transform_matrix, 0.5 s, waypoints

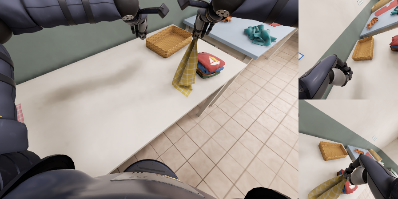R 639 -110 298, 24 0 -97, 97 0 24, 0, tips 16 41 124, 21 47 125, 8 49 126, -13 47 122, -28 49 109. L 641 111 275, 24 0 -97, -97 0 -24, 0, tips 14 -43 123, 22 -51 126, 4 -50 125, -13 -51 122, -28 -53 109. Base. Head 8 56. Camera 121 10 556, 55 8 -83, 14 -99 0
right matrix: 0.001 0.970 0.242 0.639 1.000 -0.001 0.001 -0.110 0.001 0.242 -0.970 0.298; gripper: 0.000; thumb: 0.016 0.041 0.124; index: 0.021 0.047 0.125; middle: 0.008 0.049 0.126; ring: -0.013 0.047 0.122; little: -0.028 0.049 0.109
left matrix: -0.004 -0.970 0.244 0.641 -1.000 0.003 -0.002 0.111 0.001 -0.244 -0.970 0.275; gripper: 0.000; thumb: 0.014 -0.043 0.123; index: 0.022 -0.051 0.126; middle: 0.004 -0.050 0.125; ring: -0.013 -0.051 0.122; little: -0.028 -0.053 0.109
base: 0.000 0.000 0.000
head: 0.141 0.976

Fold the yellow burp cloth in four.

right matrix: 0.002 0.970 0.242 0.639 1.000 -0.002 0.000 -0.110 0.001 0.242 -0.970 0.298; thumb: 0.020 0.074 0.107; index: 0.019 0.029 0.116; middle: 0.005 0.037 0.120
left thumb: 0.014 -0.044 0.123; index: 0.022 -0.049 0.125; middle: 0.004 -0.050 0.126
